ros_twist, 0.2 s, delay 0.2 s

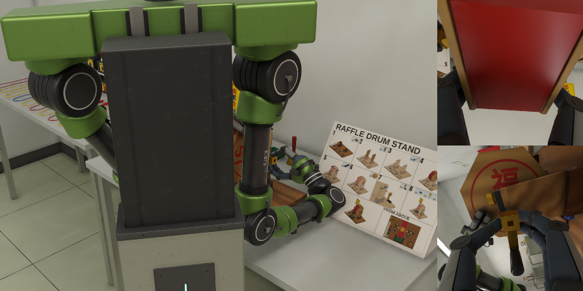R 431 -327 173, 80 60 -6, -14 9 -99, 18, tips 0 -18 144, 12 18 146, -12 18 147. L 540 -231 243, 40 -54 -74, 81 59 0, 91, tips 0 56 146, 12 -54 147, -12 -50 146. Base. Camera -967 10 905, 90 -10 -43, -13 -99 -3

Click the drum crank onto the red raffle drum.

right_twist: {linear: {x: 0.000, y: 0.000, z: 0.000}, angular: {x: 0.00, y: 0.00, z: 0.00}}
right_gripper: {position: 0.004}
right_thumb: {thumb_x: 0.000, thumb_y: 0.000, thumb_z: 0.000}
right_index: {index_x: 0.000, index_y: 0.000, index_z: 0.000}
right_middle: {middle_x: 0.000, middle_y: 0.000, middle_z: 0.000}
left_twist: {linear: {x: 0.000, y: 0.000, z: 0.000}, angular: {x: 0.00, y: 0.00, z: 0.00}}
left_gripper: {position: 0.066}
left_thumb: {thumb_x: 0.000, thumb_y: -0.143, thumb_z: -0.021}
left_index: {index_x: 0.000, index_y: 0.107, index_z: -0.008}
left_middle: {middle_x: 0.000, middle_y: 0.114, middle_z: -0.008}
cmd_vel: {linear: {x: 0.000, y: 0.000}, angular: {z: 0.00}}
